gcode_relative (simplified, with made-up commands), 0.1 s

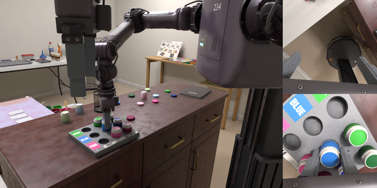R 445 -159 53, 0 0 -100, 17 -99 0, 37. L 451 245 342, 0 0 -100, 0 -100 0, 110. Base. Camera 392 587 429, -10 -94 -32, -99 10 3

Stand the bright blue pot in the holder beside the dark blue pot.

T1 G91 G1 X0.1 Y0.2 Z-4.3 A0.0 B0.0 C0.0 S27.2
T2 G91 G1 X-0.3 Y-0.1 Z0.1
